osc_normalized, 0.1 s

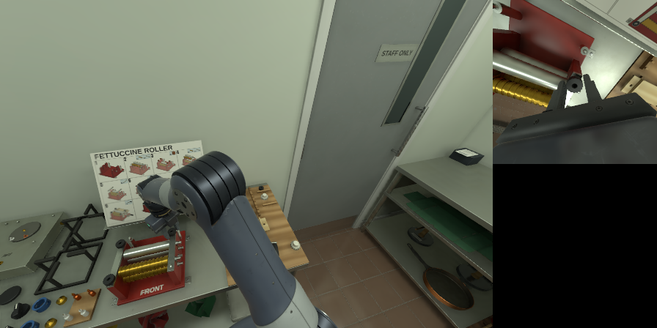R 475 308 144, 0 -1 -100, 67 -74 1, 35. Base. Camera 26 133 749, 78 -20 -59, -25 -97 0

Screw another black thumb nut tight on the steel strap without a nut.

[0.000, 0.000, 0.000, -0.001, 0.000, -0.095, 0.72, 0.000, 0.000, 0.000]
